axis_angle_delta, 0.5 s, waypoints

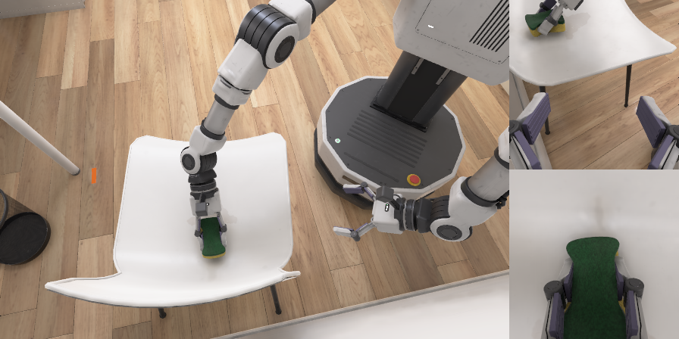R 781 -266 479, 58 54 -61, 68 -73 1, 40. L 567 -41 577, 21 -81 -54, -97 -24 0, 96. Camera 871 -80 1247, -37 -25 -89, -55 84 0

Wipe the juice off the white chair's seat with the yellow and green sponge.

right position: 0.0 0.2 -0.3; rotation: 0.52 0.84 0.16 0.7; gripper: 8.8
left position: 0.1 0.1 0.0
